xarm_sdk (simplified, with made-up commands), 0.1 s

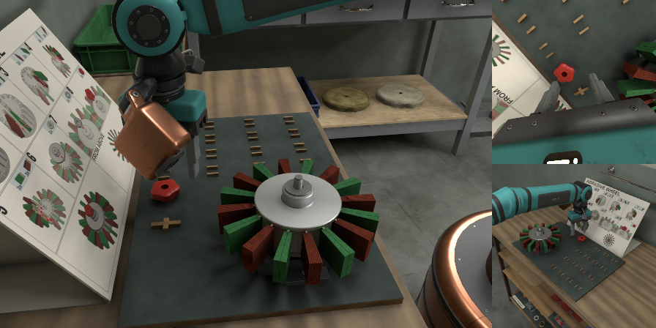R 879 132 82, 0 0 -100, -98 21 0, 58. Camera 755 647 441, 2 -82 -57, -100 -1 -1
arm.set_servo_cartesian([878.7, 132.4, 81.5, 179.8, 0.0, -102.2])
arm.set_gripper_position(445)

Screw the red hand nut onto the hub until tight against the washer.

arm.set_servo_cartesian([897.5, 123.4, 69.4, 179.7, 0.0, -91.3])
